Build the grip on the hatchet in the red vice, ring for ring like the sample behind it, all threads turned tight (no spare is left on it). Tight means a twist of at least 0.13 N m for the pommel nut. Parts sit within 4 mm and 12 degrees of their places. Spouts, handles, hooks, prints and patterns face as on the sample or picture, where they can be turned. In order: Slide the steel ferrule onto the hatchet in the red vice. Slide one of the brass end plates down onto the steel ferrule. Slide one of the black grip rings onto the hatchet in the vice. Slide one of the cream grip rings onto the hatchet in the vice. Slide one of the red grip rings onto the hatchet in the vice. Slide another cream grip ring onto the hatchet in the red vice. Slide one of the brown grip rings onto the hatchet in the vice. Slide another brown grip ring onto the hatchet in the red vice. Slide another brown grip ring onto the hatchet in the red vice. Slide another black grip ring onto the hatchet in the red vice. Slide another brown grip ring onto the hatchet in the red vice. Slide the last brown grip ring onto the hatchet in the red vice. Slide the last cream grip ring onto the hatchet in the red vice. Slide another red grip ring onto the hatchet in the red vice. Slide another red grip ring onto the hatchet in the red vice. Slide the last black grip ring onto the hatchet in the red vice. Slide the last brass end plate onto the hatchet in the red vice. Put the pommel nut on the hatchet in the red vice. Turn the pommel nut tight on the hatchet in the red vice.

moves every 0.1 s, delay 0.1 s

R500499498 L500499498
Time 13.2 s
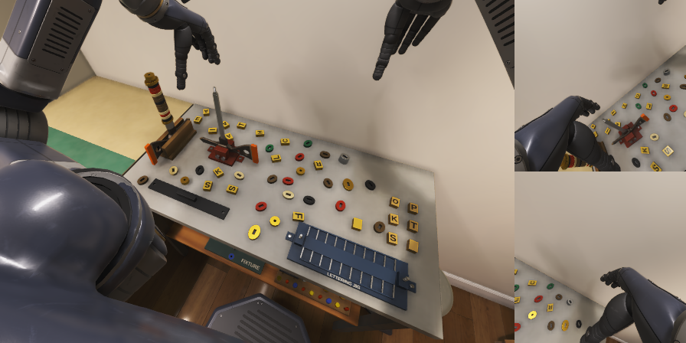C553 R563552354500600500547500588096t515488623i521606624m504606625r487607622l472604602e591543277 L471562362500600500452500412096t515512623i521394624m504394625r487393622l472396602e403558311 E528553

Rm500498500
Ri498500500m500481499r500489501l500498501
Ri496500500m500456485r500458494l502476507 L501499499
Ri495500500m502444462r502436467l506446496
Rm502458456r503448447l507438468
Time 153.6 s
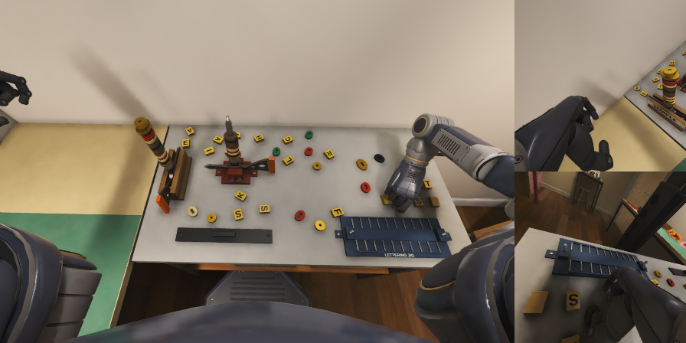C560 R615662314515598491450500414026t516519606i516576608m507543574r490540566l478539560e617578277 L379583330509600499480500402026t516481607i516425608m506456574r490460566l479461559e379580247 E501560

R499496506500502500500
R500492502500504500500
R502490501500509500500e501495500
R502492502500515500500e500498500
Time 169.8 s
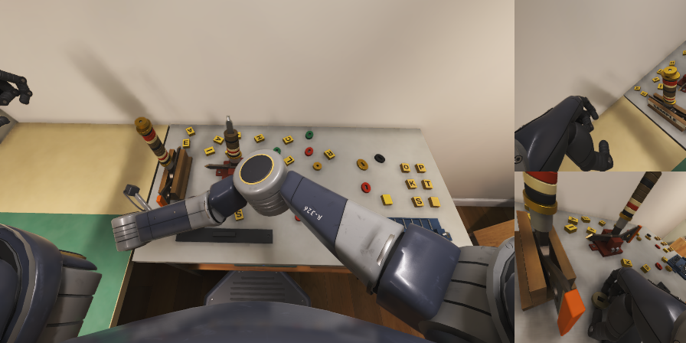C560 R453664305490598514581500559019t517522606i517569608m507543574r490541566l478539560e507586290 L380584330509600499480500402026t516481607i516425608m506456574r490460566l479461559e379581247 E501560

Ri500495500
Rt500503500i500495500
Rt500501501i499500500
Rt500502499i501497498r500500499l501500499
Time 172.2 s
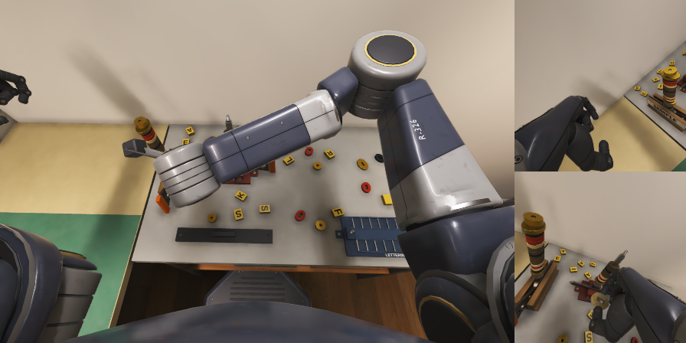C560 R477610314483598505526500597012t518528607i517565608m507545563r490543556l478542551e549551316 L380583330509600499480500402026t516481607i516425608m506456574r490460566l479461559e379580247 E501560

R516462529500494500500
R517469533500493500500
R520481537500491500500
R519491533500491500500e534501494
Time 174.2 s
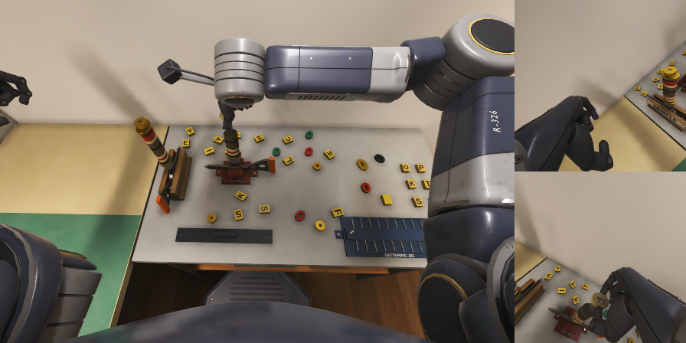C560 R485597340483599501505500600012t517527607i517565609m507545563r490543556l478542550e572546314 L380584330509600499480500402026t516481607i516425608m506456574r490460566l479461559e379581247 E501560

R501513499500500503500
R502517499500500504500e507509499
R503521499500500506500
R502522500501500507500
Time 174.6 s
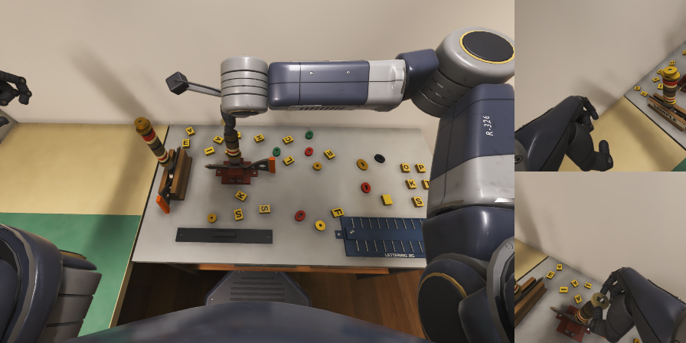C560 R485603339480598501505500600012t517527607i517565609m507545563r490543556l478542550e574550314 L380583330509600499480500402026t516481607i516425608m506456574r490460566l479461559e379580247 E501560

R501517499
R501510499
R501505499
R501501499
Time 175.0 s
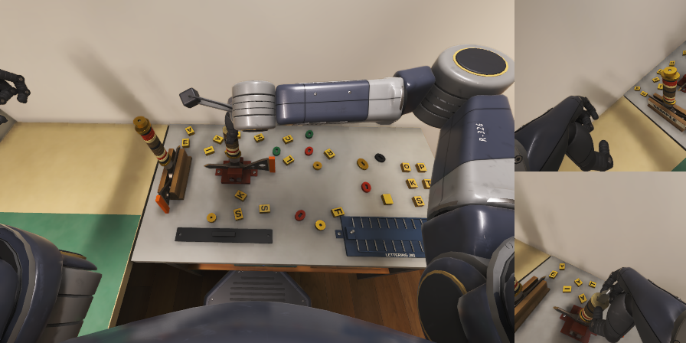C560 R485610339474596501504500600013t517527607i517565608m507545563r490543556l478542550e576555313 L380583330509600499480500402026t516481607i516425608m506456574r490460566l479461559e379580247 E501560

hold
Rt500504498i502492496
Rt500505498i502491496
Rt500506497i502490495
Rt500507497i502489495
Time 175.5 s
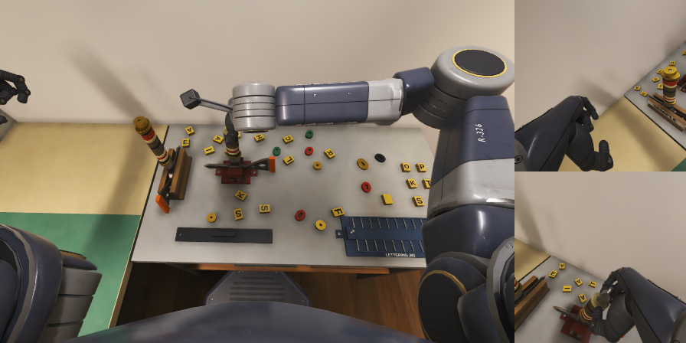C560 R485610340474596501505500600012t517527606i518565608m507545563r490543556l478542550e577555313 L380583330509600499480500402026t516481607i516425608m506456574r490460566l479461559e379580247 E501560

Rt500508496i502488494
Rt500505498i501492496
R502500499t500502499i500497499
R505500499t500499500i500501500
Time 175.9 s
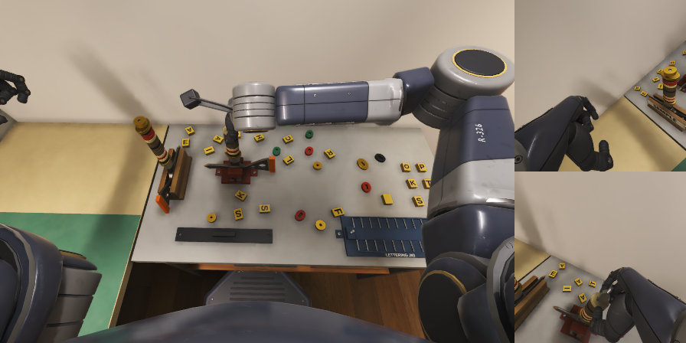C560 R485610340474597501505500600012t518528606i518565608m507545563r490543556l478542550e577555313 L380583330509600499480500402026t516481607i516425608m506456574r490460566l479461559e379580247 E501560

R512499499t500497500i500502500
R521497499500499500500t499496501i500503500
R532492499500495500500t498495501i499504500e536494486
R541488502500490500500t499495500i499508499m500499505r500498504l500498504e548491477
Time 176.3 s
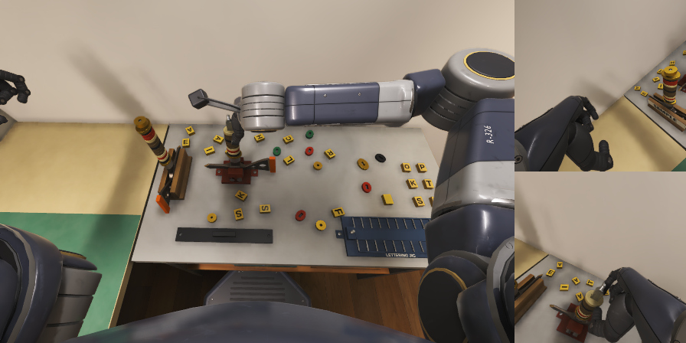C560 R490610339474597501504500600016t518525607i518567608m507545563r490543556l478542550e582555311 L380583330509600498480500402026t516481607i516425608m506456574r490460566l479461559e379580247 E501560

R545489509500487499500t499496499i499506499m500498507r500499503l500499503e551492471
R545495514500486498500m500499508r500498507l501498506e546497469
R543506518500485498500m500500506r500499504l501499503e539505470
R541518518500484499500m500500505l500500502e531512473
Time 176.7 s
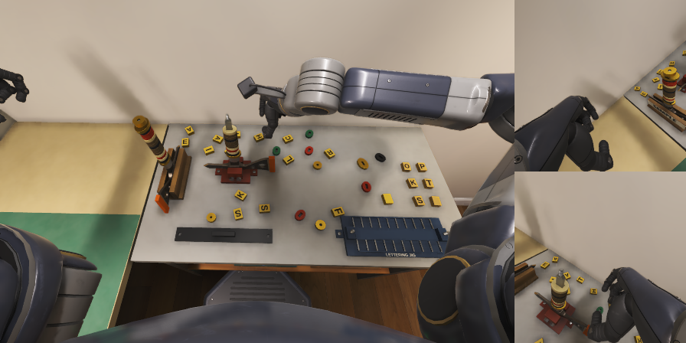C560 R508606343476597497486500599024t516520606i517574608m507543569r490541560l478540554e602552300 L380582330509600499480500402026t516481607i516425608m506456574r490460566l479461559e379580247 E501560

R538525517501484499500r500500502l500500502e524513476
R536530516501484498500
R534532515501485498500r500500502
R532533514501485499500r500500502l500500502
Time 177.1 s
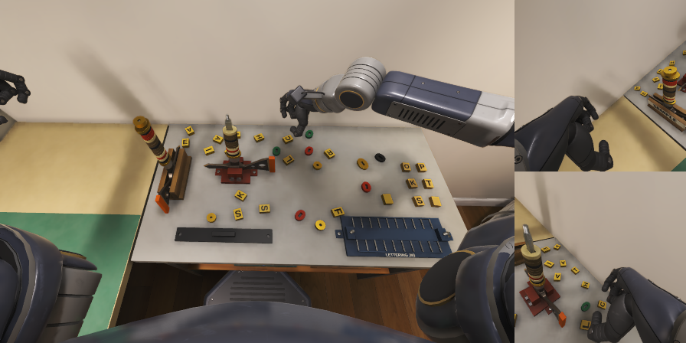C560 R525616351479597491463500593024t516520606i517574608m507543574r490540563l478539557e613558289 L379582330509600499480500402026t516481607i516425608m506456574r490460566l479461559e379580247 E501560

R532535513501485499500r500500502
R532535513502485498500
R530536513502484498500l501500501
R527538512502484498500e490529501
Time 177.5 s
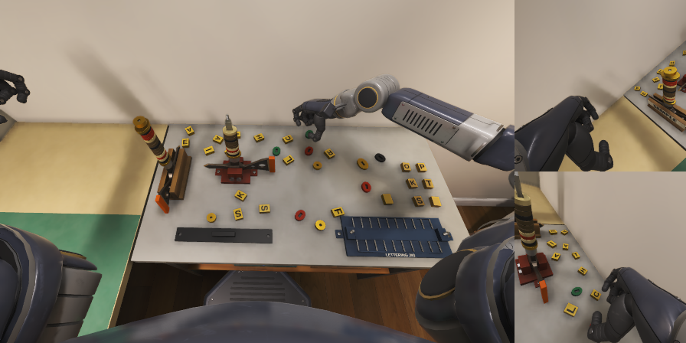C560 R539632357483598488444500583024t516520606i517574608m507543574r490540566l478539559e615571284 L379582330509600499480500402026t516481607i516425608m506456574r490460566l479461559e379580247 E501560

R522540509502485498500e487526504
R516538506502486499500e485525506
R509529503501489499500
R504518501501493499500
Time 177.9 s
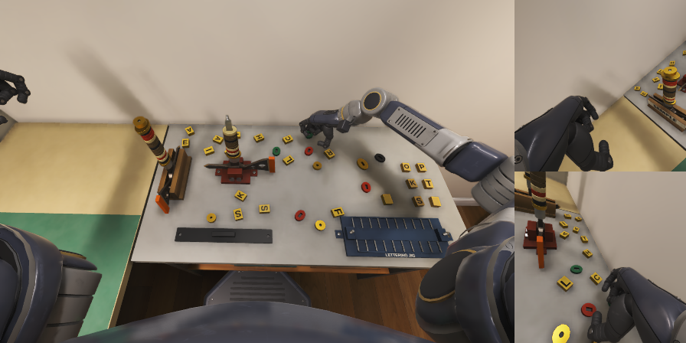C560 R549649362487598487427500568024t516520606i517574608m507543574r490540566l479539560e610583284 L379583330509600498480500402026t516481607i516425608m506456574r490460566l479461559e379580247 E501560

R501508500
R500503498
R501500499
R501500499500499500500
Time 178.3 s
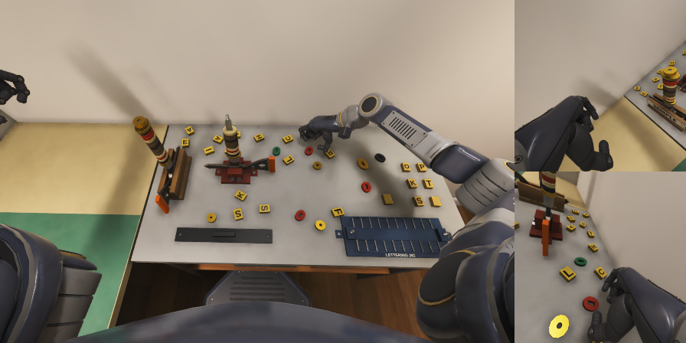C560 R550654362489598486422500563024t516520606i517574608m507543574r490540566l479539560e607586285 L379582330509600499480500402026t516481607i516425608m506456574r490460566l479461559e379580247 E501560

hold
hold
hold
hold
R499504498
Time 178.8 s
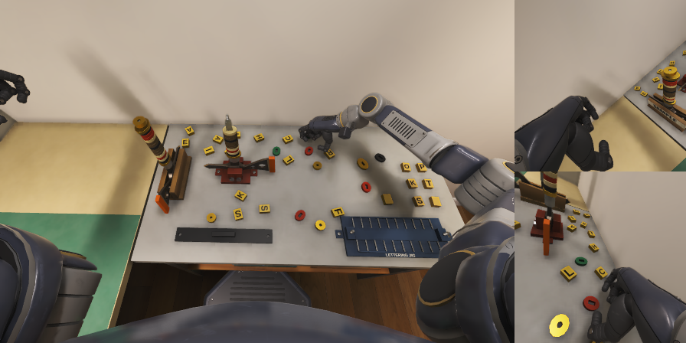C560 R550654362489598486422500562024t516520606i517574608m507543574r490540566l479539560e607586285 L379582330509600498480500402026t516481607i516425608m506456574r490460566l479461559e379580247 E501560

R498509496
R497514495
R498517496
R498515497
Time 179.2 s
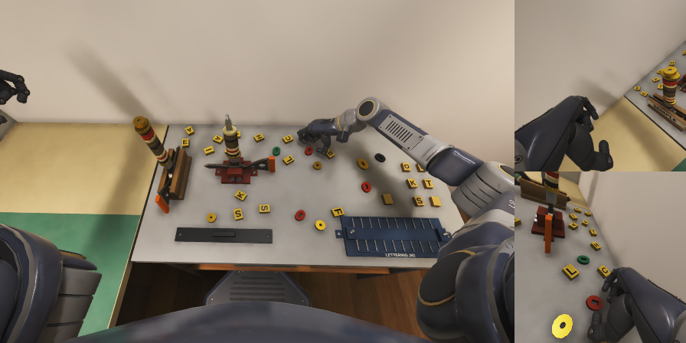C560 R549658361489598486422500562024t516520606i517574608m507543574r490540566l479539560e606589285 L379582330509600499480500402026t516481607i516425608m506456574r490460566l479461559e379580247 E501560

R499511498
R500505499
R501501499
hold
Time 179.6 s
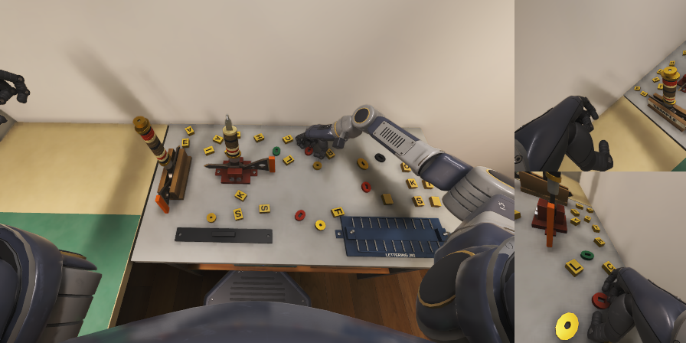C560 R549663360489598486422500562024t516520606i517574607m507543574r490540566l479539560e605592285 L379582330509600499480500402026t516481607i516425608m506456574r490460566l479461559e379580247 E501560

hold
Rt500504500i500495500
hold
Ri500495500
Ri500495500
Rt500503500i500495500
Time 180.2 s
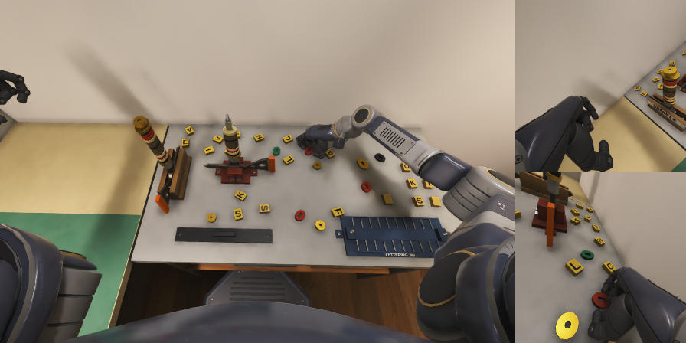C560 R549663360489598486422500562019t517522606i517569607m507543574r490540566l479539560e605592285 L379582330509600499480500402026t516481607i516425608m506456574r490460566l479461559e379580247 E501560

Ri501495500
Rt501504500i501495500
Rt500501500i500500501
Rt500503500i500497499m500500499r500500499l500500499
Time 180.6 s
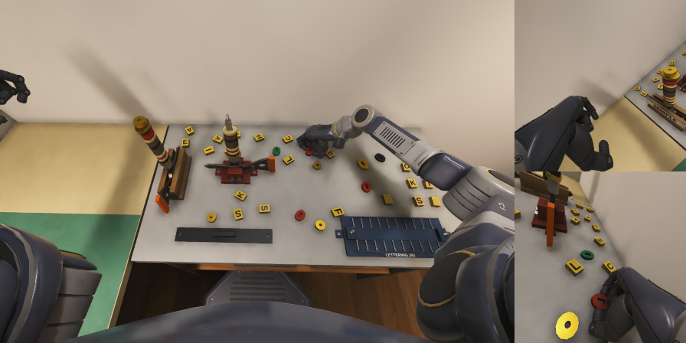C560 R549663360489598486422500562014t517525606i518564608m507543574r490540566l479539560e605592285 L379582330509600499480500402026t516481607i516425608m506456574r490460566l479461559e379580247 E501560

Rt500506498i501494497m500500497r500500497l500500497
Rt501509497i502491495
Rm500500497r500500497l501500497
R500497499t500510497i502488495m500500497r500500497l501500498
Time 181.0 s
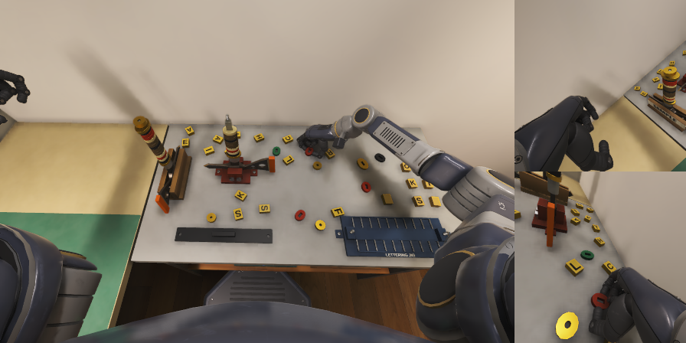C560 R549663360489598486422500562012t518527606i518564608m507543572r490540564l479539557e605592285 L379582330509600499480500402026t516481607i516425608m506456574r490460566l479461559e379580247 E501560

R500492499m500500497l501500498
R500482499500502500500t499508497i501489496m500500497r500500497l500500498e507487501
R499471498500505500500t499504498i501492497m500500497l500500498
R493462496500507500500t499503498i501493497m500500497r499500497l500500498
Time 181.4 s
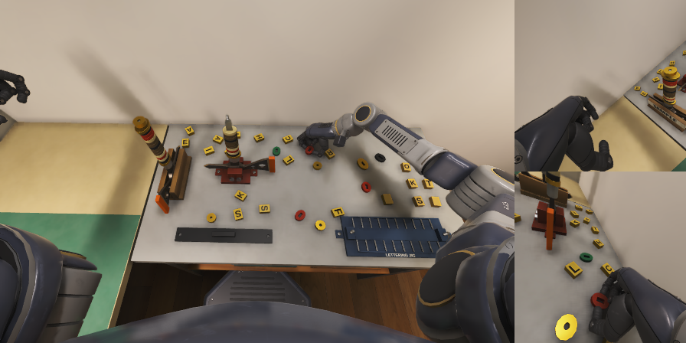C560 R548660360489598486423500563012t518527607i518564609m507544568r491540561l479540555e606589284 L379583330509600498480500402026t516481607i516425608m506456574r490460566l479461559e379580247 E501560

R483457493500509500500m500500497l500501498
R476456490500510500500t499504498m500500497r500501498l500501498e512468503
R473456488500509500500t499505498i501492496m500501498e508464507
R472457488500509500500t500506497i502491495l500501499e504464509
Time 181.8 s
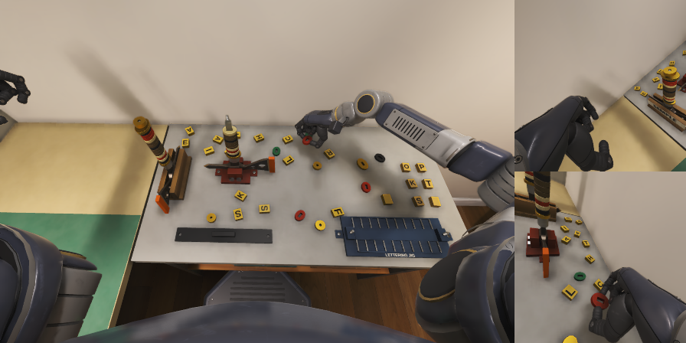C560 R542642358487599488431500573012t518527607i517564609m507544564r490540558l479540552e612578284 L379583330509600499480500402026t516481607i516425608m506456574r490460566l479461559e379580247 E501560

R471457488500510501500t500507497i502490495m500501499r499501499
R471457488500511501500t500508496i502489494l500501499
R471457488499512500500t499509496i502488494r499501499
R471458488499514500500r500502499e488465515
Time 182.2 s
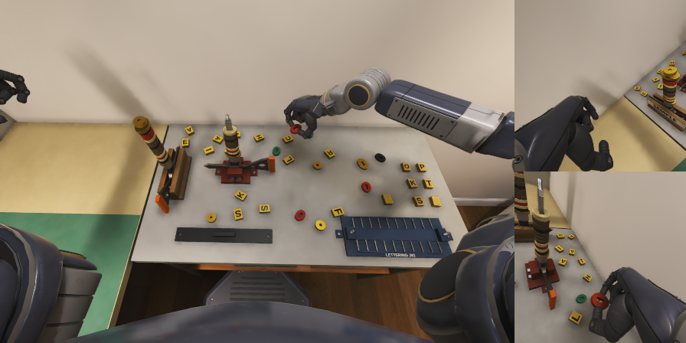C560 R529623353486599491443500582012t518527607i518564609m507545563r490541557l478541551e613562288 L379582330509600498480500402026t516481607i516425608m506456574r490460566l479461559e379580247 E501560

R471460487500516501500e485467515
R472464488500517501500e481471516
R475469489500518501500e478473516
R477473490500519501500
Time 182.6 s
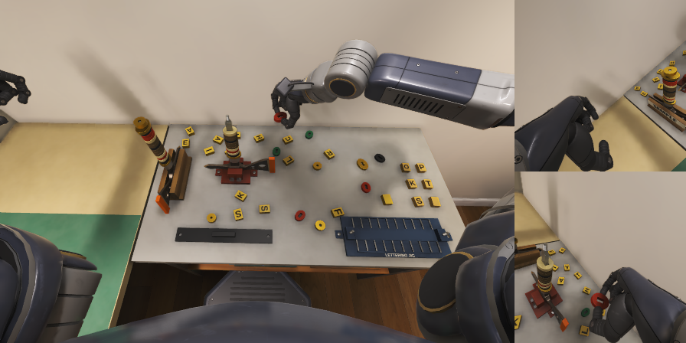C560 R516606348484599494463500593012t517527607i517564609m507545563r490543556l478542551e607548295 L379583330509600498480500402026t516481607i516425608m506456574r490460566l479461559e379580247 E501560

R479476490499519500500
R479479490499518500500
R477482489500518500500
R473487488500518500500e459483517
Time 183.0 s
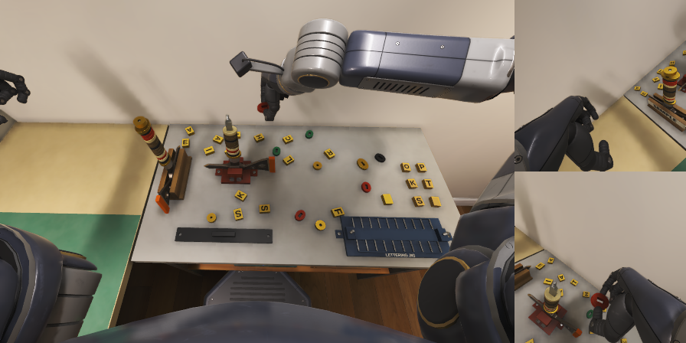C560 R506595344483599498490500600012t517527607i517564609m507545563r490543556l478542551e595538302 L379583330509600498480500402026t516481607i516425608m506456574r490460566l479461559e379580247 E501560

R469492487500518501500e453486517
R471496488500515501500e456492514
R478500490500509500500t499507496i502489494
R488502493500505500500t499506497i502490495
